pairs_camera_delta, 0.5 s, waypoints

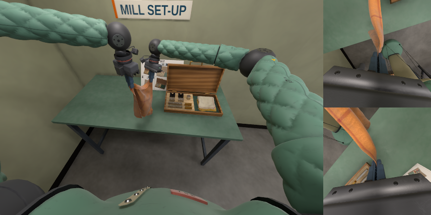R -77 -191 756, -21 80 56, -77 -49 41, 2. L -154 -112 541, 0 68 74, 81 43 -40, 3. Base. Head 3 47. Camera 1584, 0 -67 -74

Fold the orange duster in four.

R: position x=+8 y=-13 z=+2 rotation rx=+3.8 ry=-5.3 rz=-12.0 grip=+2 | L: position x=+23 y=+35 z=+16 rotation rx=-0.1 ry=-7.5 rz=-8.2 grip=-2 | head pan=+0.2 tilt=-0.2
